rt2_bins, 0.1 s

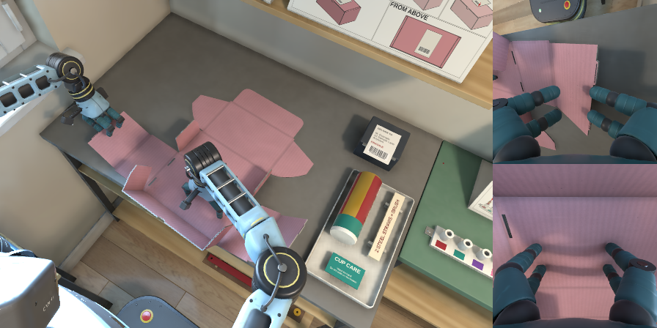R 474 63 16, 1 0 -100, 1 100 0, 90, tips 19 -55 131, 19 51 131, -19 53 131, -19 -54 131. L 474 407 50, -1 -37 -93, 2 93 -37, 34, tips 19 25 109, 19 -25 110, -19 -25 110, -19 25 109. Base. Camera 182 -206 940, 42 23 -88, 56 -83 5

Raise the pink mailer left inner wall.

0 128 128 128 128 128 128 48 128 128 128 128 128 128 128 128 128 128 128 128 128 128 128 128 128 128 182 128 128 128 128 128 128 128 128 128 128 128 128 128 128 128
